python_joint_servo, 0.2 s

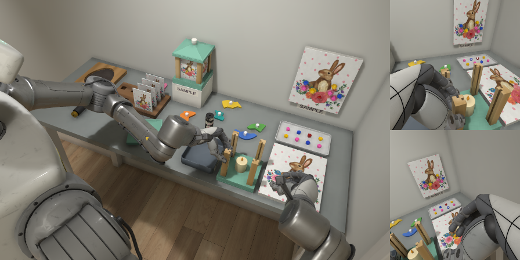R joints 6 39 19 112 -117 70 -139, 571 -328 210, 25 70 -67, 94 -34 0, 30, tips 15 27 134, 25 74 135, 6 74 135, -11 74 131. L joints 55 22 -77 109 8 -81 129, 597 -119 120, 19 -54 -82, -95 -32 -1, 15, tips 16 -34 134, 26 -66 135, 7 -65 135, -11 -47 60. Torso joints 799. Base. Camera 38 -484 892, 52 48 -71, 69 -72 3
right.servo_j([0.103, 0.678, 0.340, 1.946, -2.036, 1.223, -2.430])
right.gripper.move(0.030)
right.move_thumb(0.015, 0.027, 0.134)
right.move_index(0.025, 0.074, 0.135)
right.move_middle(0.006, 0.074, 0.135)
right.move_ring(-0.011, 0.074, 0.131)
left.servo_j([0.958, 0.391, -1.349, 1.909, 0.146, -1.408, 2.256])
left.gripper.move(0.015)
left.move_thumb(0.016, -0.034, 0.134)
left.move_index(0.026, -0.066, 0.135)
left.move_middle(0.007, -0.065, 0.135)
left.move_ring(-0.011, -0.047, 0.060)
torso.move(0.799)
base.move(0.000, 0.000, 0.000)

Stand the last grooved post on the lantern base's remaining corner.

right.servo_j([0.104, 0.678, 0.340, 1.947, -2.036, 1.224, -2.429])
right.move_thumb(0.014, 0.027, 0.134)
right.move_index(0.025, 0.073, 0.135)
left.servo_j([0.951, 0.395, -1.365, 1.907, 0.122, -1.395, 2.274])
left.gripper.move(0.000)
left.move_thumb(0.014, -0.052, 0.128)
left.move_index(0.025, -0.061, 0.134)
left.move_middle(0.007, -0.053, 0.129)
